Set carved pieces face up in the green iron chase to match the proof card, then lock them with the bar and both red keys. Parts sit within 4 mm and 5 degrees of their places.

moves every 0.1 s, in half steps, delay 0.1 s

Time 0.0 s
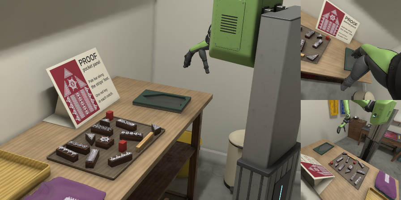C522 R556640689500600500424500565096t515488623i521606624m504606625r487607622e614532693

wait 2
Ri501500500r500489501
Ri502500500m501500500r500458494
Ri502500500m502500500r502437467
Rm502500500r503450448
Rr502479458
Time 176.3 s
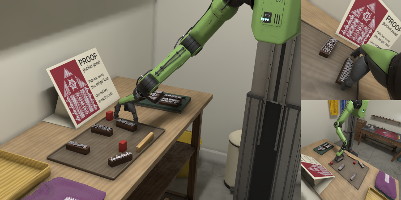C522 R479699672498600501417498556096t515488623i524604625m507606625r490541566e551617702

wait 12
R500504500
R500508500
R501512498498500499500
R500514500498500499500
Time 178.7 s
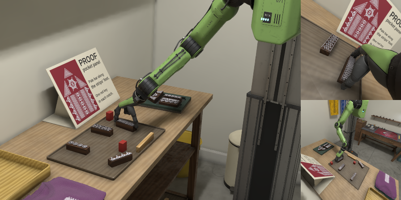C522 R479702672500600500417500556096t515490623i523603625m507604625r490541566e551618700

Ri500501500m500495500
Rm500495500
Rt500506501m500499500
Rt500515503i500496501m500496501r500500499
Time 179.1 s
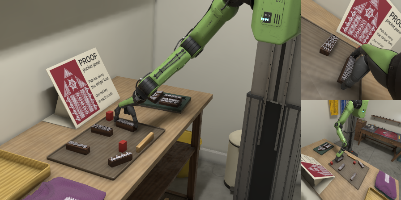C522 R479702672500600500417500556096t515490623i524603625m507600625r490541566e551618700

Rt500523503i500492502m500491501r500500497
Rt500527503i499489503m499486501
Rr500500497
R501500498r500500497
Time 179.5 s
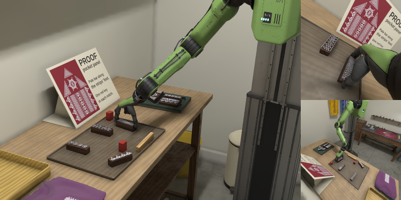C522 R479702672500600500417500556094t514492624i523602626m506600626r490541563e551618700

R501492498t501527502m500488500
R501482498502500501500r500500497
R501470498502500504500
R500456500504500505500m500487500r500501497
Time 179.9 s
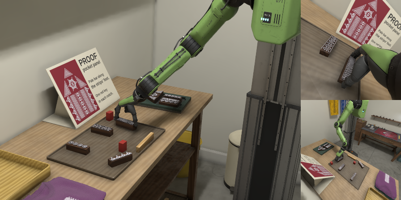C522 R479700672499600501418499557094t515493624i523602626m506600626r490541560e551618701

R499434497506498509500
R500422500508494510500
R508442529505486510500r500501498
R519472564501480510500
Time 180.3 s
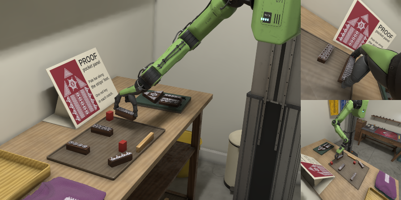C522 R479686673492600505416491554094t515493624i523602626m506600626r490542557e549612708

R533490587497478505500
R538494590494476498500
R538496583495478492500
R533496568500482488500
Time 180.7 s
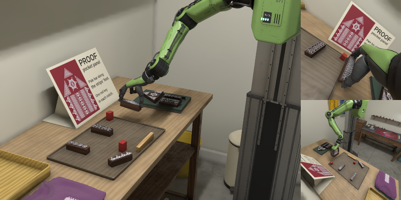C522 R485683690490599501409490539094t515493624i523602626m506600626r490542556e546592724

R528498549502488489500
R524498534502490489500
R516500520
hold
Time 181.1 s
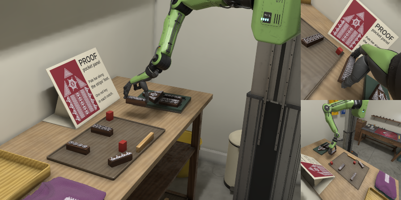C522 R490683699497600501405497531094t515493624i523602625m506600626r490542556e539576727

hold
hold
B499500499
B491500495
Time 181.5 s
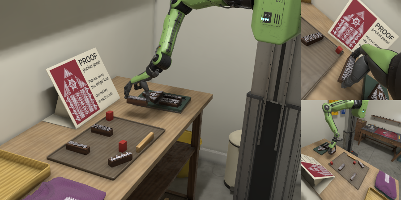C522 R491683700498600501405497531094t515493624i523602626m506600626r490542556e539575727

Rt500526503i500490503r499501500 B477500487
B461501478
R508496510 B449501471
B444502469
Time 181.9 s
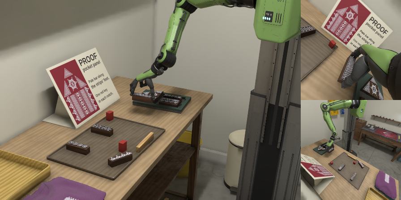C522 R500683715498600502406497535094t514493624i523602626m506600625r489543556e547575737

B445502470
B453501474
B466501483
R495500492 B482500491
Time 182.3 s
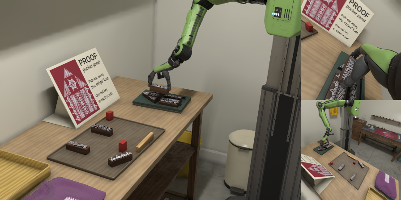C522 R520683743498600501410497542094t514493624i523602626m506601625r489543556e568575762

B489500500
B482500508
B466500513
B452499518
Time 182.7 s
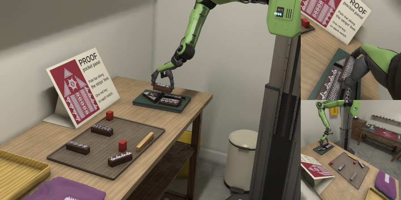C522 R523683746498600502409497542094t514493624i523602625m506601625r489543556e574575768

B445499521
B445499521
B451499518
B463500515
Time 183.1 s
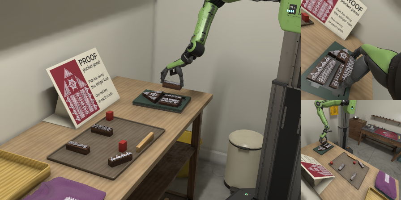C522 R536683757497600501407497537094t514493624i523602625m506601625r489543556e584575779

B479500508
Rt500525502i500489503
R498500496
hold
